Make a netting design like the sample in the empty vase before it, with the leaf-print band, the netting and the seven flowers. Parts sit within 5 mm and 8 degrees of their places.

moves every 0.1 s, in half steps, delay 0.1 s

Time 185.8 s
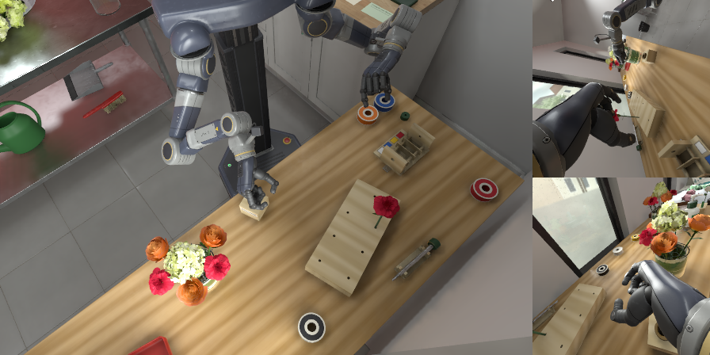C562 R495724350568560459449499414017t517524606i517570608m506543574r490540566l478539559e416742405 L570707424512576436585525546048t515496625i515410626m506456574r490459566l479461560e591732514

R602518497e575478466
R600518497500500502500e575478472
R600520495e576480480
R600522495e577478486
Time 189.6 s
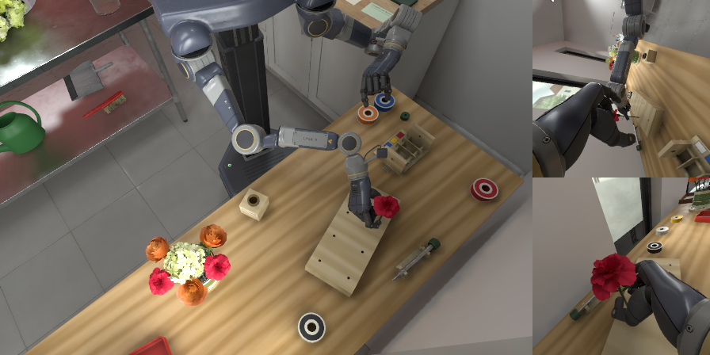C562 R569738340567563460450498413012t517528606i518566608m506543574r490540566l478539560e473720402 L570707424512576436585525546048t515496625i515410626m506456574r490459566l479461560e591733514

Ri500495500
Ri500495500
Rt501503500i501495500
Ri501495500
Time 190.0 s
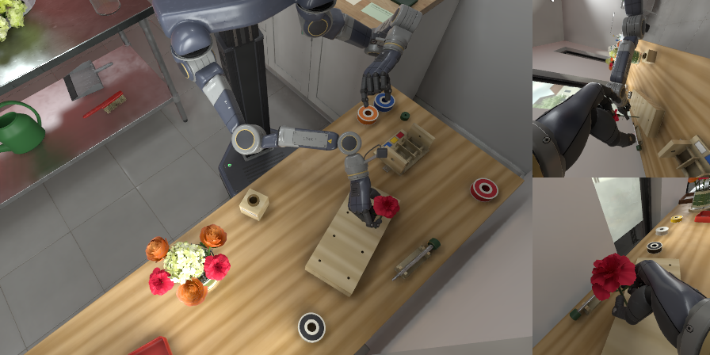C562 R568738340567563460450498414004t518532607i518560608m506543574r490540566l478539560e473720402 L570707424512576436585525546048t515496625i515410626m506456574r490459566l479461560e591733514

Rt500502500i501495500
Rt500502500i501495500
Rt499503500i500495500
Rt500503500i500495500
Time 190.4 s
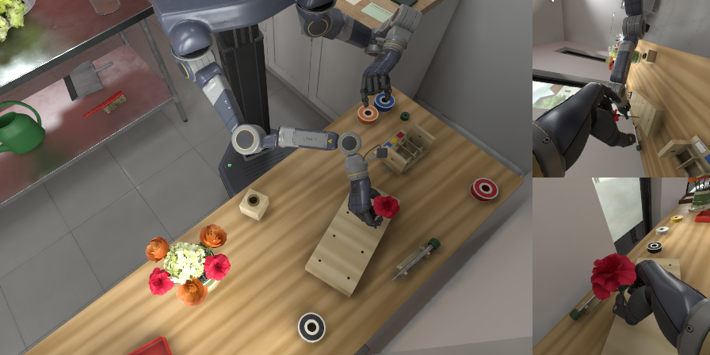C562 R568738340567563460450498414000t517535607i519554608m506543574r490540566l478539560e473720402 L570707424512576436585525546048t515496625i515410626m506456574r490459566l479461560e591733514

Rt500503500
Rt500500499i500498499
Rt501502498i501496497m500500498r500500497l501500498
Rm500500497
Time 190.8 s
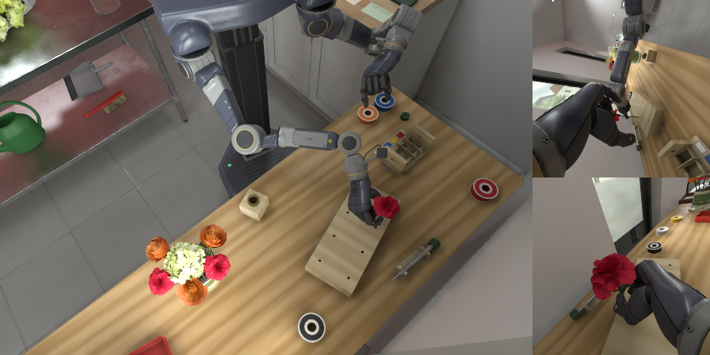C562 R568738340567563460450498414000t517535606i519553608m506543574r490540566l479539559e473720402 L570707424512576436585525546048t515496625i515410626m506456574r490459566l479461560e591733514

Rt501505498i501495498m500500497r500500497l501500497
Rm500500497r500500497l501500497
Rt500504498m500500497r500500497
Rm500500497r500500497l500500498
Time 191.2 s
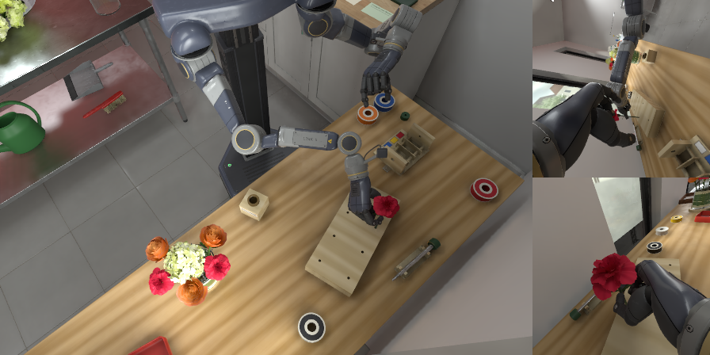C562 R568738340567563460450498414000t518536606i519552608m506543570r490540561l479539556e473720402 L570707424512576436585525546048t515496625i515410626m506456574r490459566l479461560e591733514

Rm500500497l501499499
hold
hold
hold
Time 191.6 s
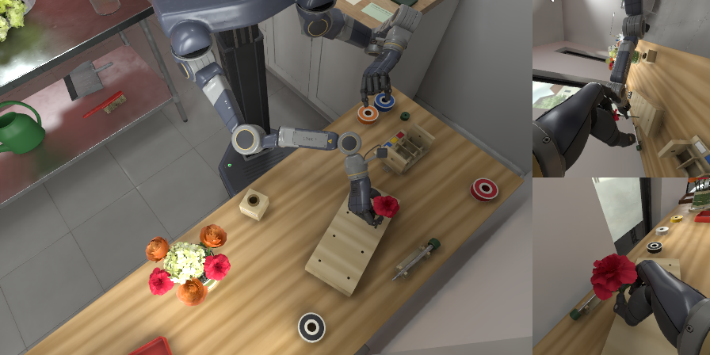C562 R568738340567563460450498414000t518536606i519552608m507543567r490540560l480538555e473720402 L570707424512576436585525546048t515496625i515410626m506456574r490459566l479461560e591733514

hold
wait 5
R496472502
R496444502
R496430502e507468491
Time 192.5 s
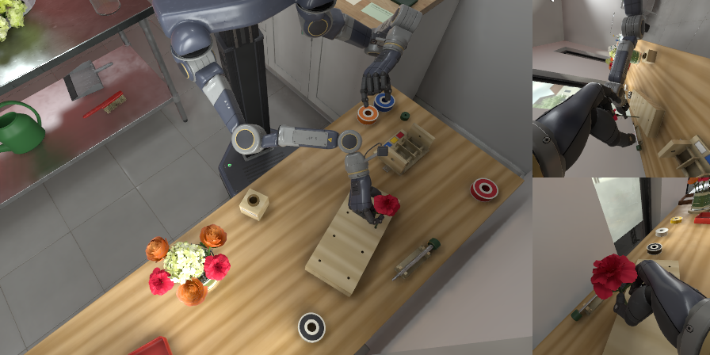C562 R568732340567563460450498413000t518536606i519552608m507543567r490540560l480538555e473718401 L570708424512576436585525546048t515496625i515410626m506456574r490459566l479461560e591733514

R494434505e505466489
R481448506498502500500
R461462508
R433464511500504498500
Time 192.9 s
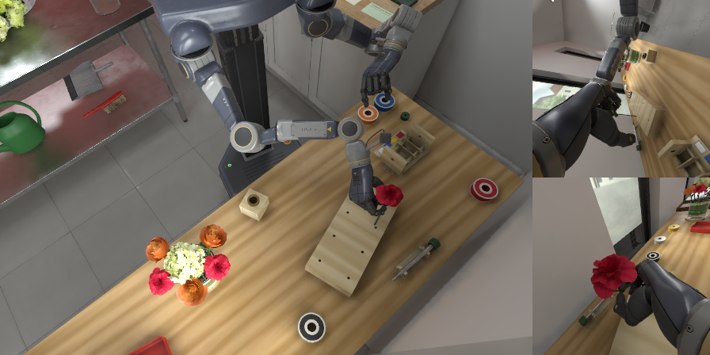C562 R563719342566562458449497414000t518536606i519552608m507543567r490540560l480538555e471715398 L571708424512576436585525546048t515496625i515410626m506456574r490459566l479461560e591733514

R409458514500504498500
R397458515500504498500e429518473
R395462515500506500500e431514477
R395464515498506500500e434514483
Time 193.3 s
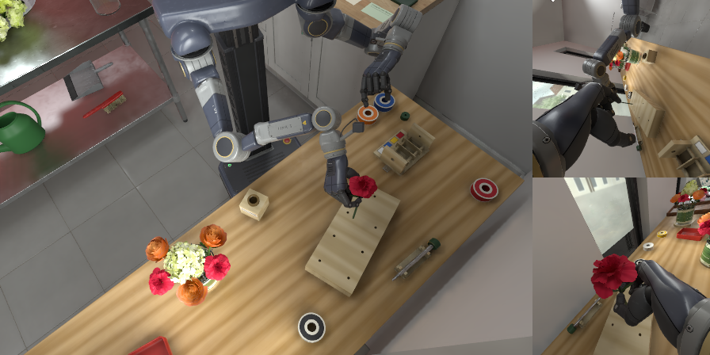C562 R543712344565561456446497416000t518536606i519552608m507543567r490540560l480538555e456719393 L570707424512576436585525546048t515496625i515410626m506456574r490459566l479461560e591733514

R395468515498506500500e432516487
R393468516500508498500
R391470514500508498500
R391474512500508498500
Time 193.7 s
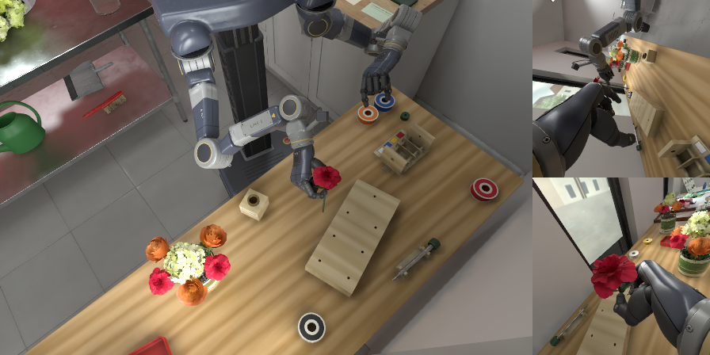C562 R520705347564560452442497419000t518536606i519552608m507543567r490540560l480538555e442723391 L570708424512576436585525546048t515496625i515410626m506456574r490459566l479461560e591733514

R391476512498508498500e436510501
R390478510498510498500e434510503
R390478508498512498500e436510507
R390480508498512498500e437510511
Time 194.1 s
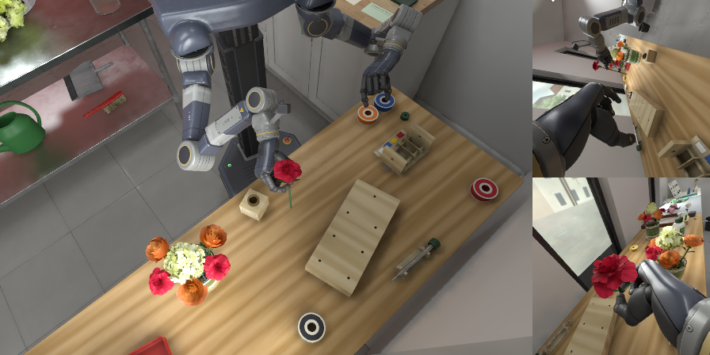C562 R493699349560558445435496424000t518536606i519552608m507543567r490540560l480538555e428725392 L570707424512576436585525546048t515496625i515410626m506456574r490459566l479461560e591733514

R390484506500512498500e437512515
R390486504498514498500e440514519
R389486500498516498500e440514523
R391490496498518496500e442516526
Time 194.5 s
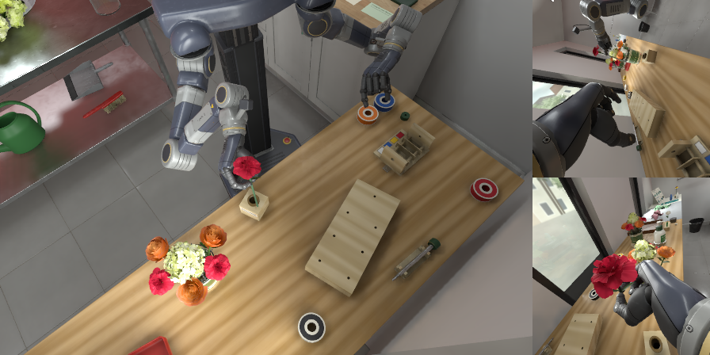C562 R469696349555556438427497432000t518536606i519552608m507543567r490540560l480538555e414728396 L570707424512576436585525546048t515496625i515410626m506456574r490459566l479461560e591733514

R391492494496520496500e445520532
R392494487496524496500e451518531
R395494481495526494500e457516533
R400498470493530495500e467516530
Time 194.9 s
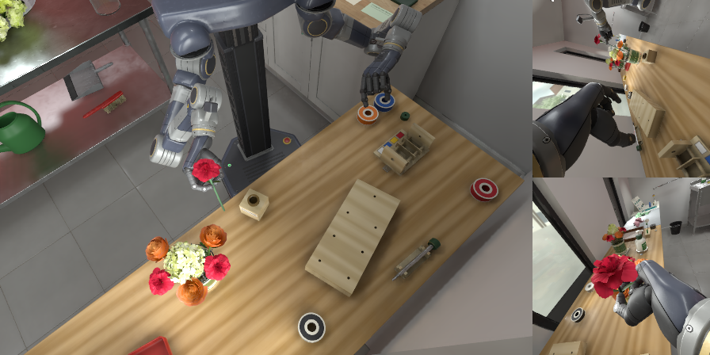C562 R445695345545552427416497446000t518536606i519552608m507543567r490540560l480538555e402733403 L570707424512576436585525546048t515496625i515410626m506456574r490459566l479461560e591733514

R409502461493534495500e478512522
R427506454493536493500e491506511
R446510447493536493500e504504502
R467522451493534495500e514506497
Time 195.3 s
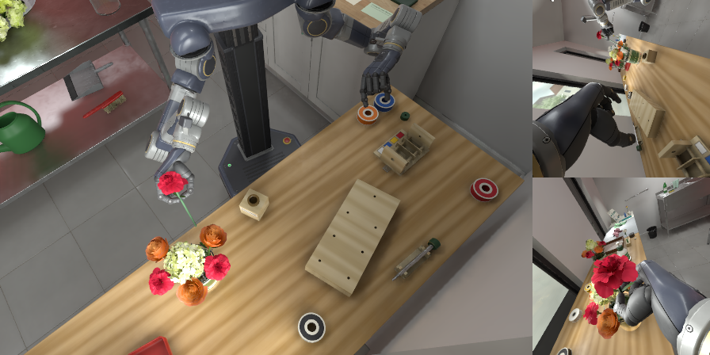C562 R430697333526547415404500471000t518536606i519552608m507543567r490540560l480538555e400735406 L570707424512576436585525546048t515496625i515410626m506456574r490459566l479461560e591733514

R484532460493530495500
R495532476496520496500
R499526492498510498500
R498514500
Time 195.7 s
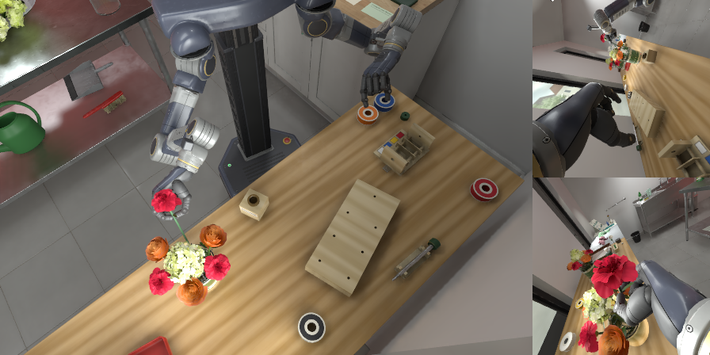C562 R428703328516544412401502483000t518536606i519552608m507543567r490540560l480538555e403738406 L570707424512576436585525546048t515496625i515410626m506456574r490459566l479461560e591733514

R498504502
hold
hold
hold
hold
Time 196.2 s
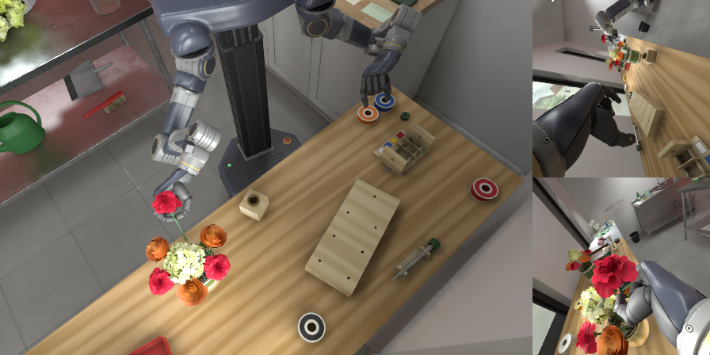C562 R428704328516544412401502483000t518536606i519552608m507543567r490540560l480538555e403738407 L570707424512576436585525546048t515496625i515410626m506456574r490459566l479461560e591733514

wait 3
R500498504
hold
R500500502
hold
hold
R502516498
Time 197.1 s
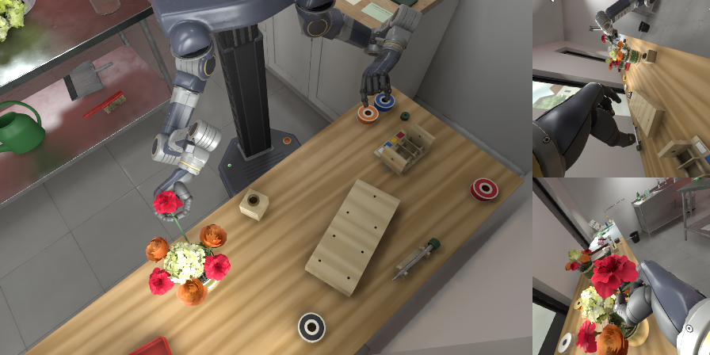C562 R429704328516544412401502483000t518536606i519552608m507543567r490540560l480538555e403738407 L570707424512576436585525546048t515496625i515410626m506456574r490459566l479461560e591733514

R501534494500500502500
R501546492e498522522
R501552490e499522524
R501556490e503526528
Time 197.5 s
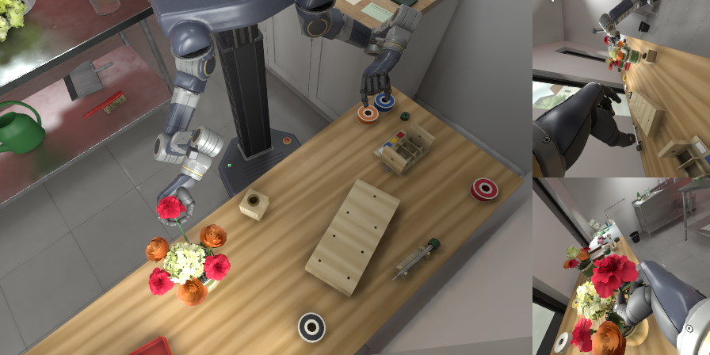C562 R429712326516544412401501483000t518536606i519552608m507543567r490540560l480538555e403743412 L570707424512576436585525546048t515496625i515410626m506456574r490459566l479461560e591733514

R503556490
R501556490
R501556490
R501550492498500498500
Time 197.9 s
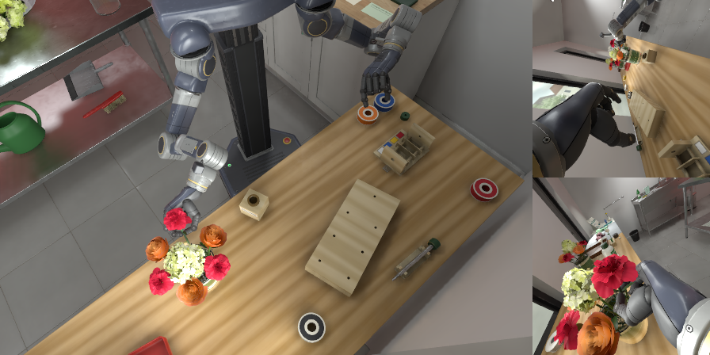C562 R430724324516544412401501483000t518536606i519552608m507543567r490540560l480538555e405749418 L570707424512576436585525546048t515496625i515410626m506456574r490459566l479461560e591733514

R502542496496500498500e503516524
R498534500494500499500e498514522
R496526502494500497500
R498520504492500497500
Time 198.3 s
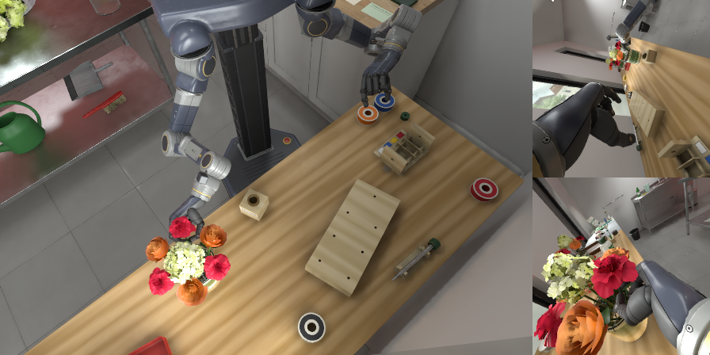C562 R430734322516540410401502483000t518536606i519552608m507543567r490540560l480538555e405753424 L570707424512576436585525546048t515496625i515410626m506456574r490459566l479461560e591733514

R498516504490500499500
R498514504492500499500
R500510502496500498500
hold
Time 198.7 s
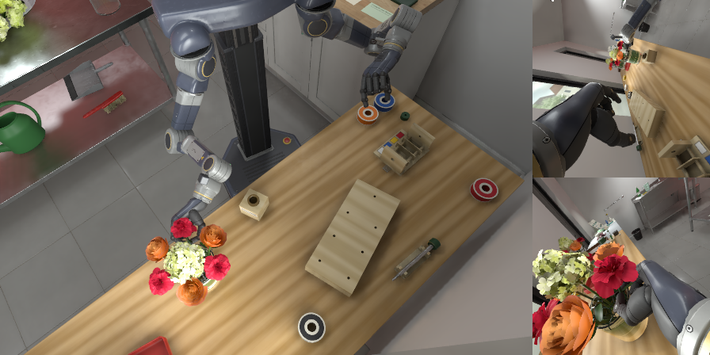C562 R430737323517535408402502483000t518536606i519552608m507543567r490540560l480538555e406756428 L570707424512576436585525546048t515496625i515410626m506456574r490459566l479461560e591733514

R498500502
hold
hold
Rt500503499i500497499l500499501
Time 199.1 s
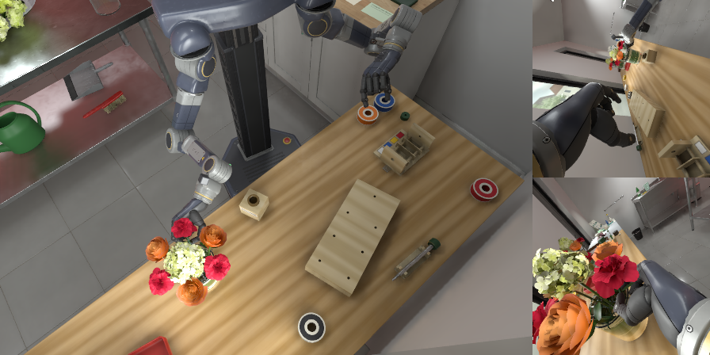C562 R430737323517535408402502483000t518536606i519552608m507543567r490540560l480538555e406756428 L570707424512576436585525546048t515496625i515410626m506456574r490459566l479461560e591733514

Rt500501500i500499500l500500501
Rt500499500i500501500l500501500
Rt500498500i500502500l500501499
Rt500496500i500503499
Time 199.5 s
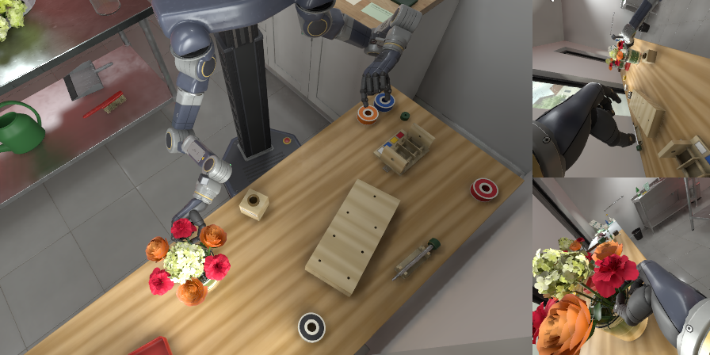C562 R430737323517535408402502483000t517535606i519553609m507543567r490540560l479538555e406756428 L570707424512576436585525546048t515496625i515410626m506456574r490459566l479461560e591733514

Rt500495500i499504499
Rt499489500i498514499m500500502r500500502l500500502
Rt499492501i498514500
Rt500495500m500500502
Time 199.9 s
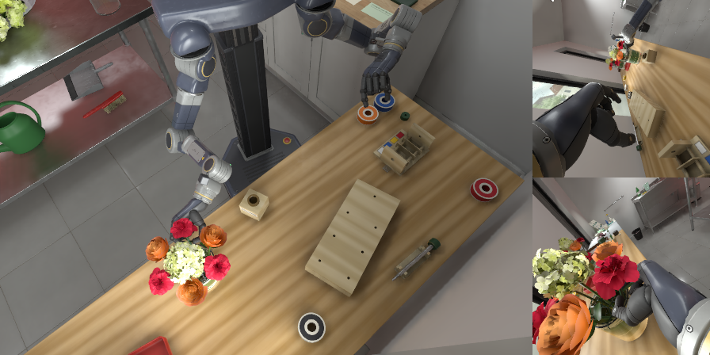C562 R430737323517535408402502483011t517526606i518562608m506543568r490540561l479538555e406756428 L570707424512576436585525546048t515496625i515410626m506456574r490459566l479461560e591733514

Rm500500505r500500502l500500502
Rm500500505
Rr500500502
Rr500500502l501500502
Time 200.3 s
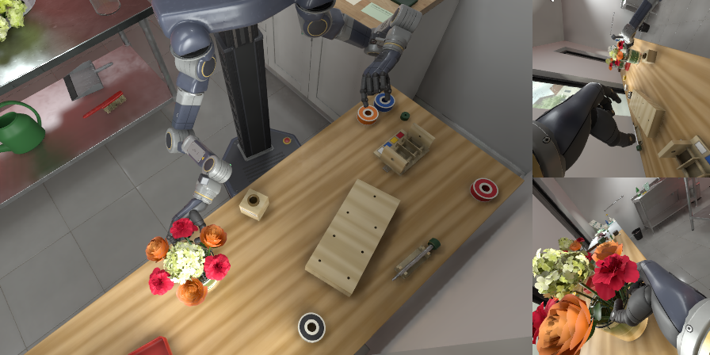C562 R430737323517535408402502483017t517524606i517569608m506543574r491540564l479538558e406756428 L570707424512576436585525546048t515496625i515410626m506456574r490459566l479461560e591733514

hold
R498500504r500500502
R496504517l500501501
R493506533m500500501
R493508545
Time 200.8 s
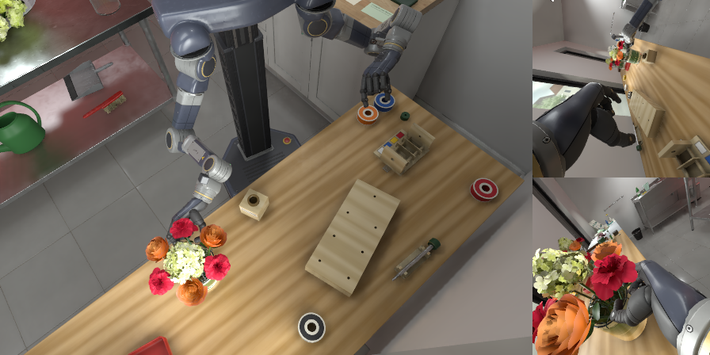C562 R429738326517535408402502483017t517524606i517569608m506543574r491540566l479539560e407758432 L570707424512576436585525546048t515496625i515410626m506456574r490459566l479461560e591733514

R492508553e512522555
R490498559e514522557
R487486564e522522558
R486476572e533522563
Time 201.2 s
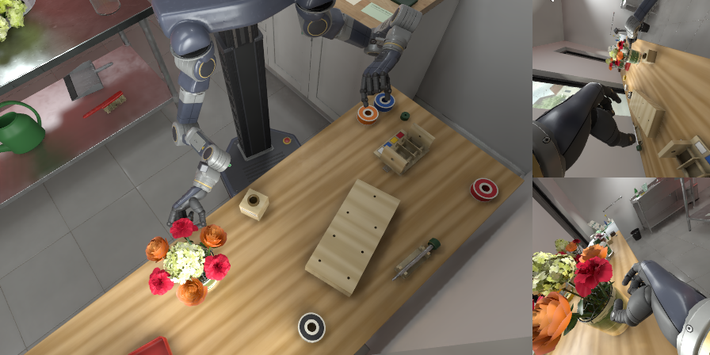C562 R427738339517535408402502483017t517524606i517569608m506543574r491540566l479539560e411763445 L570707424512576436585525546048t515496625i515410626m506456574r490459566l479461560e591733514

R486468580e548520569
R486468574e557518564
R488472560
R492480539
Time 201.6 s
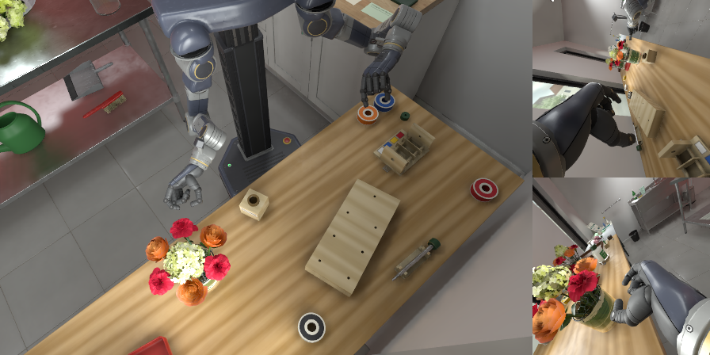C562 R425731354517535408402502483017t517524606i517569608m506543574r491540566l479539560e423767459 L570707424512576436585525546048t515496625i515410626m506456574r490459566l479461560e591733514

R495488525
R495496513
hold
hold
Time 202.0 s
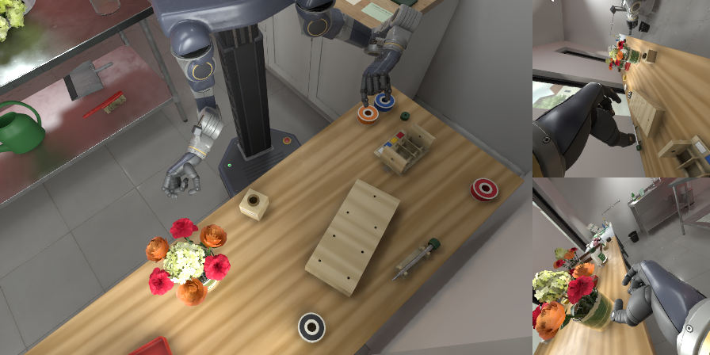C562 R424730357517535408402502483017t517524606i517569608m506543574r491540566l479539560e428768462 L570707424512576436585525546048t515496625i515410626m506456574r490459566l479461560e591733514

hold
hold
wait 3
R504518477498500498500
R509536453498500496500
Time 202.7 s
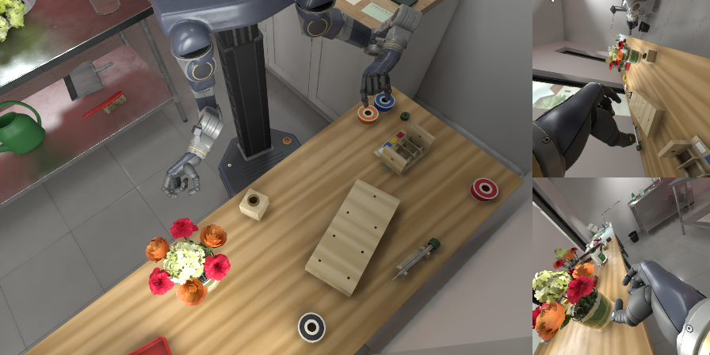C562 R425731355517535408402502483017t517524606i517569608m506543574r491540566l479539560e427768462 L570707424512576436585525546048t515496625i515410626m506456574r490459566l479461560e591733514

R511546438496500496500
R511548436495502494500
R509538451
R505522471
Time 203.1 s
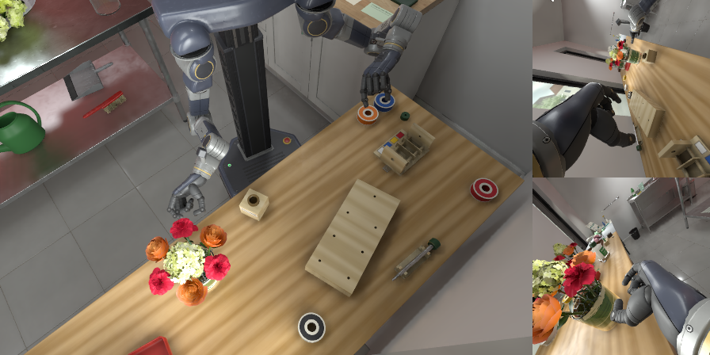C562 R427741342517532407401505484017t517524606i517569608m506543574r491540566l479539560e417766454 L570707424512576436585525546048t515496625i515410626m506456574r490459566l479461560e591733514

R501510488
hold
hold
hold
hold
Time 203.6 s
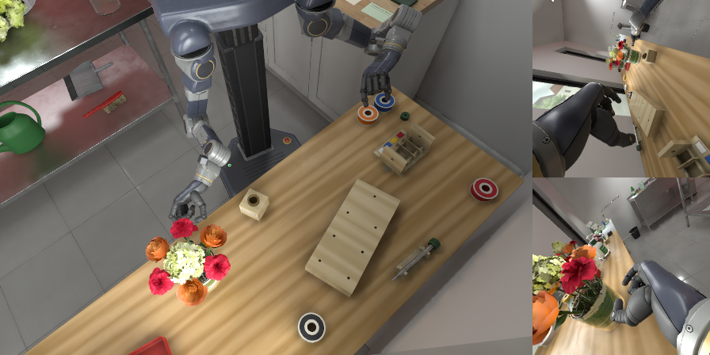C562 R428742340517532407401505484017t517524606i517569608m506543574r491540566l479539560e416766452 L570707424512576436585525546048t515496625i515410626m506456574r490459566l479461560e591733514

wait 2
R502494482t500501500i500498499
R506488459t500504499i501496498m500500498r500500499l500500499
R507486449t500501500i500499500m500501500r499500500l500500499
R507486449t500503499i500497499m500500499r500500499e466472431
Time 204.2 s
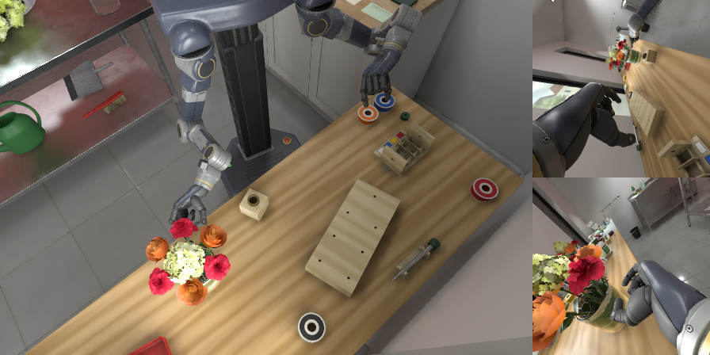C562 R429740333517532407401505484014t517526606i517567607m506543573r490540565l479539559e410762441 L570707424512576436585525546048t515496625i515410626m506456574r490459566l479461560e591733514

R505484457t500499500i500500501m500500501r500500501l500500501e475472440
R504484465t500502499i500497499m500500499r500500499l500500499e487478453
R503490472t500500501i500500501m500500501r500500501l500500501e492484465
R502492480t500503500i500497499m500500499r500500499l500500499
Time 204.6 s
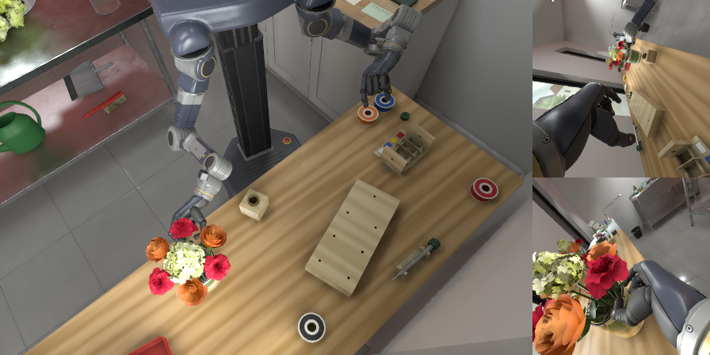C562 R430738324517532407401505484012t517527605i518565607m507543573r490540565l479539559e407757430 L570707424512576436585525546048t515496625i515410626m506456574r490459566l479461560e591733514

R501494490t500500501i500501501m500500501r500500501l500500501
R500498498
hold
hold
hold
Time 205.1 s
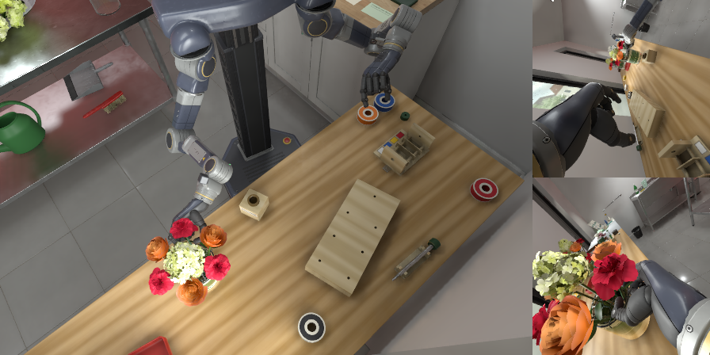C562 R431737323517532407401505484012t517528606i518566608m507543574r490540566l478539560e406757429 L570707424512576436585525546048t515496625i515410626m506456574r490459566l479461560e591733514

Rt500504500i500496500
Rt500505500i500495500
Ri500495500
Ri501495500
Ri501495500
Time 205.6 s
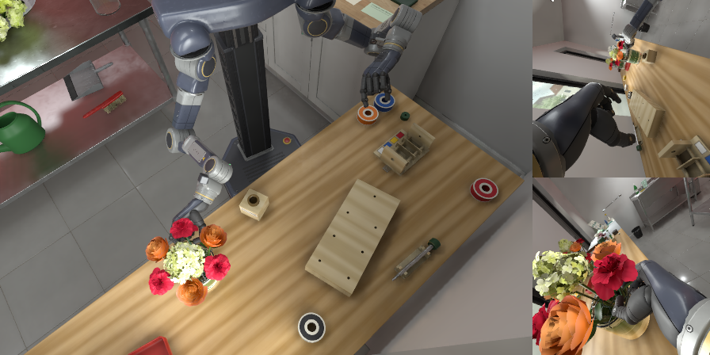C562 R431737323517532407401505484005t517532606i518561608m507543574r490540566l478539560e406757429 L570707424512576436585525546048t515496625i515410626m506456574r490459566l479461560e591733514

Rt501502500i501495500
Rt500503500i500495500
Rt500503500i500495500
Rt500503500i501495500
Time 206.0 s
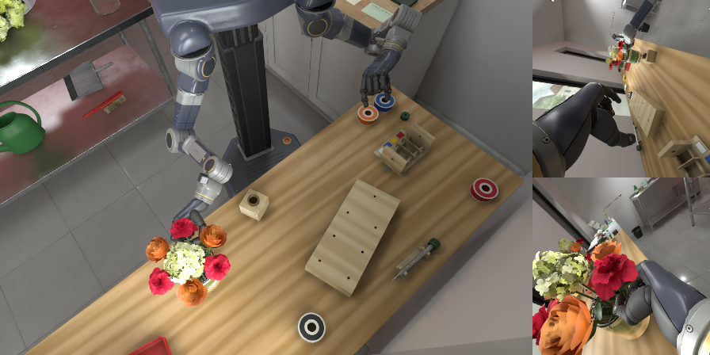C562 R431737323517532407401505484000t518535607i519555608m507543574r490540566l478539560e406757429 L570707424512576436585525546048t515496625i515410626m506456574r490459566l479461560e591733514

Rt500503500
Rt500501499i500498498m500500499l501500499
Rt500503497i500497496m500500497r500500497l501500497
Ri500497497
